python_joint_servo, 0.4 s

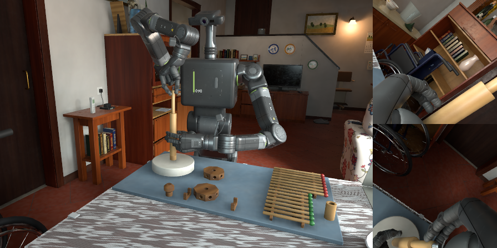R joints 142 9 -123 91 131 -94 158, 422 -65 341, 4 25 -97, -12 -96 -26, 7, tips 14 34 123, 24 56 125, 5 56 125, -10 43 56, -22 42 50. L joints 33 22 -42 88 119 -48 10, 426 -60 168, -53 -85 1, -85 53 0, 42, tips 15 -18 124, 23 -75 125, 6 -75 125, -10 -40 66, -22 -40 59. Torso joints 272. Base. Camera 1424 279 476, -93 -27 -24, -28 96 1
right.servo_j([2.474, 0.165, -2.152, 1.594, 2.282, -1.642, 2.760])
right.gripper.move(0.007)
right.move_thumb(0.014, 0.034, 0.123)
right.move_index(0.024, 0.056, 0.125)
right.move_middle(0.005, 0.056, 0.125)
right.move_ring(-0.010, 0.043, 0.056)
right.move_little(-0.022, 0.042, 0.050)
left.servo_j([0.581, 0.391, -0.732, 1.541, 2.081, -0.834, 0.176])
left.gripper.move(0.042)
left.move_thumb(0.015, -0.018, 0.124)
left.move_index(0.023, -0.075, 0.125)
left.move_middle(0.006, -0.075, 0.125)
left.move_ring(-0.010, -0.040, 0.066)
left.move_little(-0.022, -0.040, 0.059)
torso.move(0.272)
base.move(0.000, 0.000, 0.000)

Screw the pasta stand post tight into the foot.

right.servo_j([2.466, 0.192, -2.115, 1.632, 2.198, -1.625, 2.605])
right.gripper.move(0.012)
right.move_thumb(0.014, 0.031, 0.124)
right.move_index(0.024, 0.059, 0.126)
right.move_middle(0.005, 0.059, 0.125)
right.move_ring(-0.010, 0.042, 0.056)
right.move_little(-0.021, 0.041, 0.051)
left.gripper.move(0.041)
left.move_thumb(0.016, -0.017, 0.124)
